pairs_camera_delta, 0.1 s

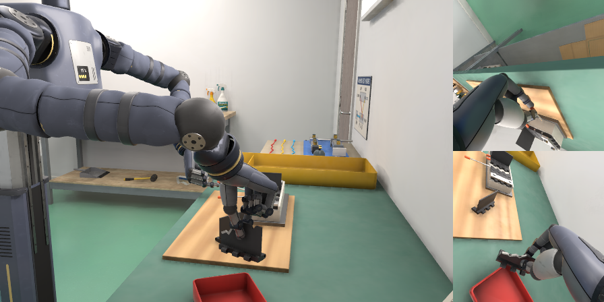R 29 133 635, 2 97 23, 70 -18 69, 0, tips 15 39 124, 16 53 125, 6 45 63, -10 42 56, -22 41 51. L -32 97 1191, 91 39 -14, 40 -80 44, 0, tips 15 -37 125, 16 -56 126, 6 -44 66, -10 -42 59, -21 -40 55. Base. Camera 373, 1 -98 -19

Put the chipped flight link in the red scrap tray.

R: position x=-11 y=+12 z=-51 rotation rx=-0.3 ry=+3.5 rz=+0.6 thumb thumb_x=+1 thumb_y=+7 thumb_z=-2 index index_x=+2 index_y=-7 index_z=-2 middle middle_x=+0 middle_y=+0 middle_z=+0 ring ring_x=+0 ring_y=+0 ring_z=+1 little little_x=+1 little_y=+0 little_z=+0 | L: position x=+0 y=+0 z=+0 thumb thumb_x=+1 thumb_y=-7 thumb_z=-2 index index_x=+1 index_y=+6 index_z=-2 middle middle_x=+0 middle_y=+0 middle_z=+0 ring ring_x=+0 ring_y=+0 ring_z=+0 little little_x=+0 little_y=+0 little_z=+0 | base forward=+0 left=+0 turn_left=+0.0
